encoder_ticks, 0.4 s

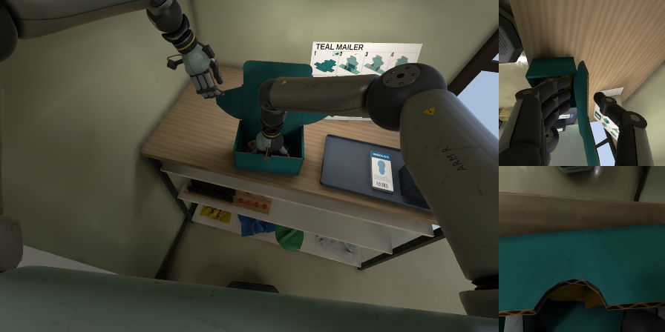R joints 93 -1 -124 61 -59 16 69, 615 -12 848, 3 1 -100, 3 100 1, 126, tips 0 -78 143, 23 72 147, 0 80 143, -23 71 148. L joints 111 29 -116 68 -57 32 -48, 711 171 1082, 18 -37 -91, 98 -5 21, 36, tips 0 28 145, 23 -26 147, 0 -26 147, -23 -26 147. Torso joints 767. Base. Head 6 54. Camera 128 8 1484, 58 6 -82, 10 -99 0
3101,2032,635,2747,1377,2232,2832,126,0,-78,143,23,72,147,0,80,143,-23,71,148,3310,2383,727,2819,1397,2412,1503,36,0,28,145,23,-26,147,0,-26,147,-23,-26,147,767,0,0,2048,2114,2668

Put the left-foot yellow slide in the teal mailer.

3101,2025,632,2742,1371,2231,2834,124,0,-74,145,23,69,148,0,77,144,-23,68,149,3310,2382,727,2818,1396,2413,1502,36,0,28,145,23,-26,147,0,-26,147,-23,-26,147,767,0,0,2048,2112,2667
